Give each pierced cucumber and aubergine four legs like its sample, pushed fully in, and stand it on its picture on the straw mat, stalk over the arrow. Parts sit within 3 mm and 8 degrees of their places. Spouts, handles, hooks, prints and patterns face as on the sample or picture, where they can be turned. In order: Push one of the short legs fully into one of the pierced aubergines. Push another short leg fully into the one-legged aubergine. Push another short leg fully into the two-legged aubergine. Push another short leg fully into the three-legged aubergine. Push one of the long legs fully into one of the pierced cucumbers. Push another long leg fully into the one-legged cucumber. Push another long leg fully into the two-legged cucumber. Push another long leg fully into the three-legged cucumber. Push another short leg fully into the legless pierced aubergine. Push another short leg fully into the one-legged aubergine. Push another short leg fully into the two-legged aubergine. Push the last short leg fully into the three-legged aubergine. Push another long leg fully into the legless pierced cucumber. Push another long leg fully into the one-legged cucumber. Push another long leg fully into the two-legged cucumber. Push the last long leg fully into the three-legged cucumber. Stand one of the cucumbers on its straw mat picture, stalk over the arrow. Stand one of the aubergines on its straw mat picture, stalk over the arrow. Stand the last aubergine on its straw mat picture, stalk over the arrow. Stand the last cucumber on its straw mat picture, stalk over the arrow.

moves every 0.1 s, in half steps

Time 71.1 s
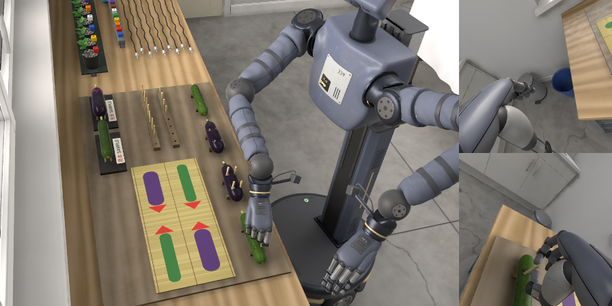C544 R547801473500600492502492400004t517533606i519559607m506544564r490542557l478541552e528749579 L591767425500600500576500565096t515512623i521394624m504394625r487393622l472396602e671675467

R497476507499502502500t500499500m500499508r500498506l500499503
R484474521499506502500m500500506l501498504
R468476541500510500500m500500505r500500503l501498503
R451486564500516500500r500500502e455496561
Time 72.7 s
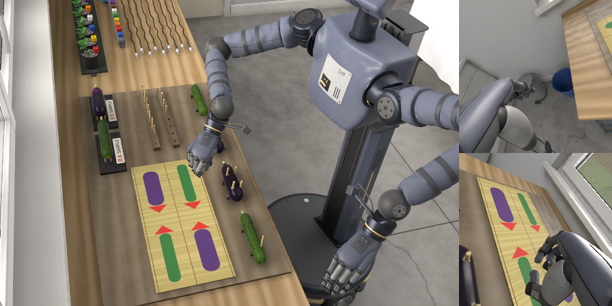C544 R499796536492599491448488415005t517533606i518561607m506543574r490540566l479539559e509748640 L591767425500600500576500565096t515512623i521394624m504394625r487393622l472396602e671674467

R436502588500522500500
R434502587500522500500
R434502587499522502500
R434502587499522502500
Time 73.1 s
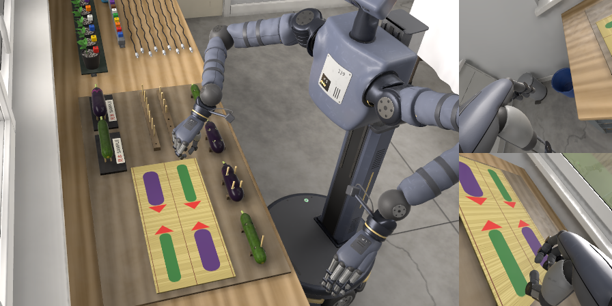C544 R487797552491599491437487424005t517533606i518561607m506543574r490540566l479539559e512745656 L591767425500600500576500565096t515512623i521394624m504394625r487393622l472396602e671675467

R434502587500522500500e517476560
R434502587500524500500e517474556
R436500588499524502500e518476552
R436502588499522502500
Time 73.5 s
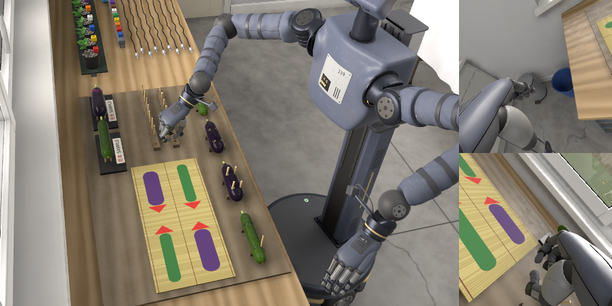C544 R472797571489599492424487436005t517533606i518561607m506543574r490540566l479539559e516740669 L591767425500600500576500565096t515512623i521394624m504394625r487393622l472396602e671675467

R434502587499522502500
R436504583500522500500
R441506577500520500500
R457516557499514502500
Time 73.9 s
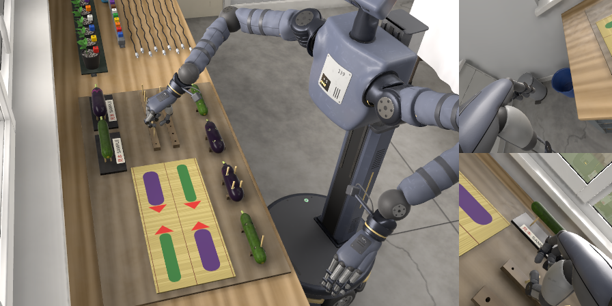C544 R457798591487599494415486450005t517533606i518561607m506543574r490540566l479539559e520737676 L591767425500600500576500565096t515512623i521394624m504394625r487393622l472396602e671675467

R472526538499510502500
R485532519
R493532506
R498526499
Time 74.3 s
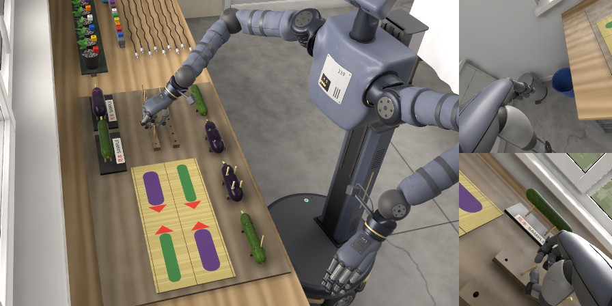C544 R454804595487599494413485453005t517533606i518561607m506543574r490540566l479539559e521739677 L591767425500600500576500565096t515512623i521394624m504394625r487393622l472396602e671675467

R499516497
hold
hold
hold
Rt500505500i500496500
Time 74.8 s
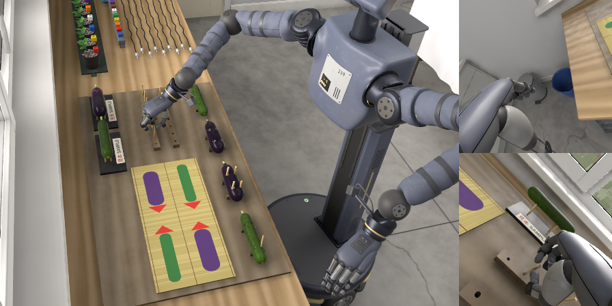C544 R454806594487599494413485453004t517533606i518561607m506543574r490540566l479539559e521740676 L591767425500600500576500565096t515512623i521394624m504394625r487393622l472396602e671675467

R501498503
Ri500495500
Ri500495500
Ri500495500
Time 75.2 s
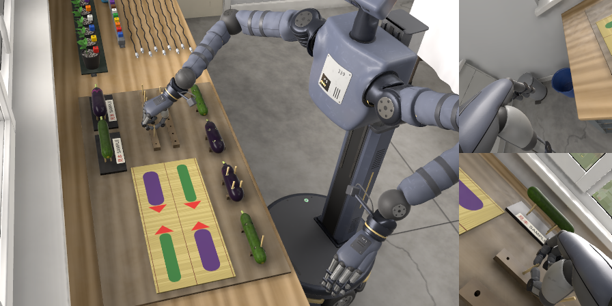C544 R454806595486599494413485453000t517537606i519556608m507543574r490540566l479539559e521740677 L591767425500600500576500565096t515512623i521394624m504394625r487393622l472396602e671675467

Rt500496500i501495500
Rt500499499i500499499m500500499r500500499
Rm500500498r500500498l500501499
Rt501503499i500500499m500500497r500500497l500501498
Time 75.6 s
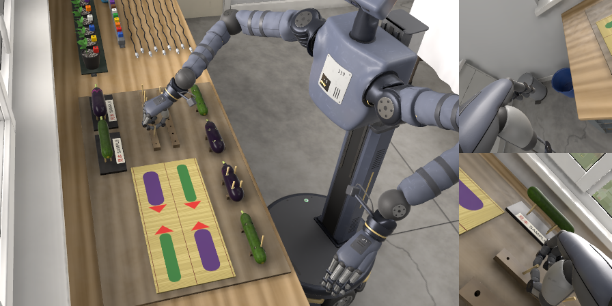C544 R454806595486599494413485453000t517536605i519554607m507543573r490540565l479539559e521740677 L591767425500600500576500565096t515512623i521394624m504394625r487393622l472396602e671675467

Rm500500497
Rr500501498l500500498
Rt500501500m500500498
Rm500500499
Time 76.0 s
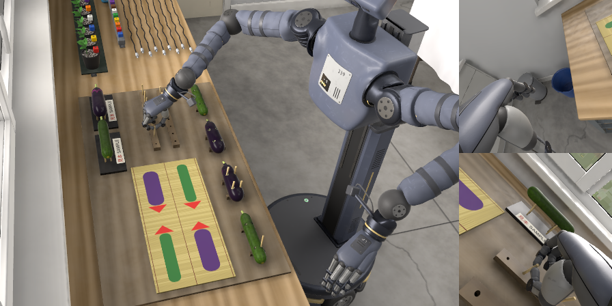C544 R454806595486599494413485453000t518537606i519554607m507543570r490541562l479539556e521740677 L591767425500600500576500565096t515512623i521394624m504394625r487393622l472396602e671675467

Rm500500501r500499500l500500501
Rt500499500i500501500m500500501r500499501
Rt500498500i500502500
Rt500496501i499504500
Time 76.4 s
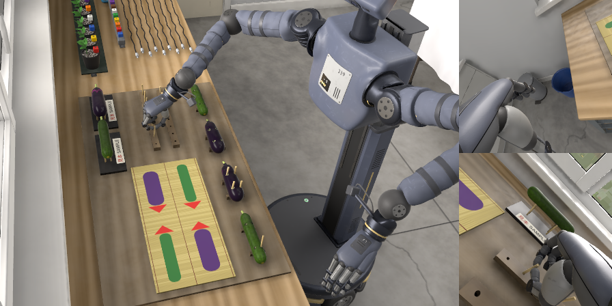C544 R454806595486599494413485453000t518535606i519555607m507543571r490540563l478539557e521740677 L591767425500600500576500565096t515512623i521394624m504394625r487393622l472396602e671675467

Rt500496500i499504500
Rt500498500i499505500m500500502r500500501l501500501
Rr500500502
Ri500503500m500500502l500500502
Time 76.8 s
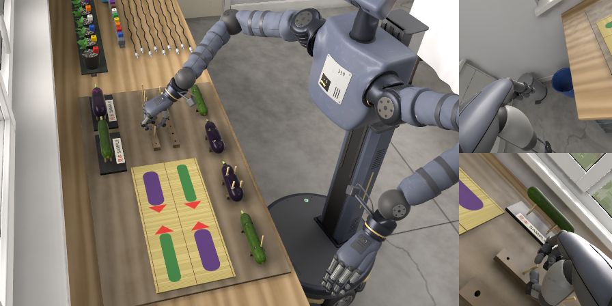C544 R454806595486599494413485453004t518533606i518560607m507543572r490540564l479539558e521740677 L591767425500600500576500565096t515512623i521394624m504394625r487393622l472396602e671675467

Rm499500502r500500502
Rl500500501
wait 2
R503500499
R503500497
R503500497
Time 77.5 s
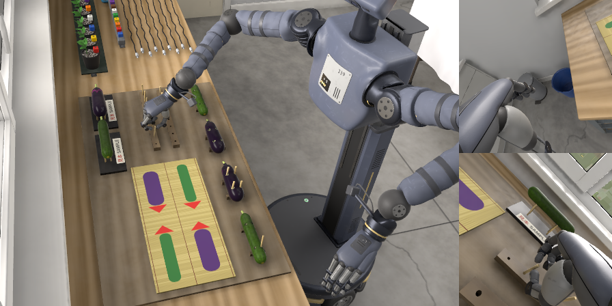C544 R454806595486599494413485453005t518533606i518562607m506543574r490540566l479539560e521740677 L591767425500600500576500565096t515512623i521394624m504394625r487393622l472396602e671675467

hold
hold
hold
Rt500504500i500496500
hold
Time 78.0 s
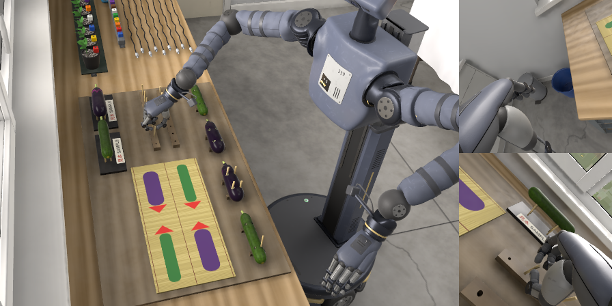C544 R455806594486599494413485453002t518535606i518560608m506543574r490540566l479539560e521740676 L591767425500600500576500565096t515512623i521394624m504394625r487393622l472396602e671675467

Ri500495500
Ri501495500
Rt500501500i501495500
Rt500497500i501495500
